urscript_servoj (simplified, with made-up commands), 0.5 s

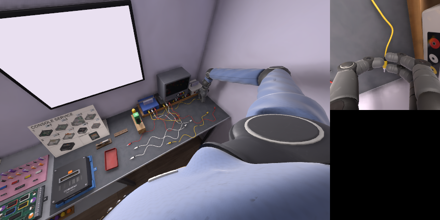R joints 54 69 -82 71 -57 -12 115, 679 -806 30, 9 -14 -99, 89 -43 14, 2, tips 0 -13 159, 15 10 160, -15 13 160. Torso joints 938. Base. Head -29 52. Camera 123 -48 927, 54 -29 -79, -48 -88 0
servoj([0.9508, 1.2010, -1.4228, 1.2375, -0.9960, -0.2111, 2.0138])
rq_move(251)
set_thumb([0.000, -0.013, 0.159])
set_index([0.015, 0.010, 0.160])
set_middle([-0.015, 0.013, 0.160])
set_torso([0.938])
set_base([0.000, 0.000, 0.0000])
set_head([-0.4992, 0.9014])

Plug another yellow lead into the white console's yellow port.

servoj([1.0164, 1.3586, -1.3955, 1.4414, -1.0189, -0.2411, 1.9949])
rq_move(255)
set_thumb([0.000, -0.005, 0.154])
set_index([0.015, 0.003, 0.156])
set_middle([-0.015, 0.007, 0.157])
set_base([0.000, 0.000, 0.0004])
set_head([-0.5015, 0.8999])
